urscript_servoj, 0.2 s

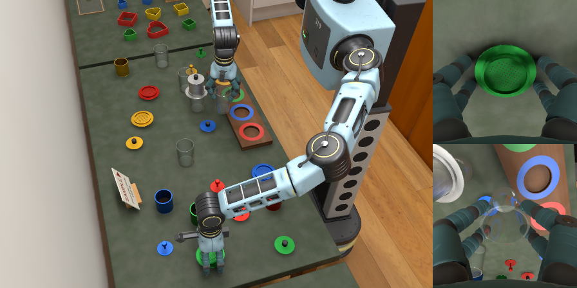R joints 91 29 -101 114 -94 80 103, 383 -46 130, 2 0 -100, -95 30 -1, 37, tips 19 -26 130, 19 27 131, -19 29 131, -19 -28 131. L joints 71 58 -92 59 -89 68 -90, 517 473 14, 0 0 -100, -2 -100 0, 80, tips 19 48 131, 19 -49 131, -19 -49 131, -19 48 131. Torso joints 716. Base. Camera 610 1059 1128, -12 -66 -74, -98 18 0
servoj([1.5935, 0.5069, -1.7624, 1.9917, -1.6455, 1.3902, 1.7958]) # right
rq_move(170) # right
set_thumb([0.019, -0.026, 0.130]) # right
set_index([0.019, 0.027, 0.131]) # right
set_middle([-0.019, 0.029, 0.131]) # right
set_ring([-0.019, -0.028, 0.131]) # right
servoj([1.2313, 1.0063, -1.6092, 1.0330, -1.5578, 1.1944, -1.5684]) # left
rq_move(71) # left
set_thumb([0.019, 0.048, 0.131]) # left
set_index([0.019, -0.049, 0.131]) # left
set_middle([-0.019, -0.049, 0.131]) # left
set_ring([-0.019, 0.048, 0.131]) # left
set_torso([0.716])
set_base([0.000, 0.000, 0.0000])

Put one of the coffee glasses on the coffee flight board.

servoj([1.6255, 0.7154, -1.8094, 2.2362, -1.6712, 1.3835, 1.8154]) # right
rq_move(204) # right
set_thumb([0.019, -0.014, 0.127]) # right
set_index([0.019, 0.008, 0.125]) # right
set_middle([-0.019, 0.008, 0.125]) # right
set_ring([-0.019, -0.007, 0.125]) # right
servoj([1.2473, 1.0097, -1.6302, 1.0379, -1.5469, 1.1914, -1.5669]) # left
set_ring([-0.019, 0.049, 0.131]) # left
set_torso([0.714])
set_base([0.000, 0.000, -0.0002])
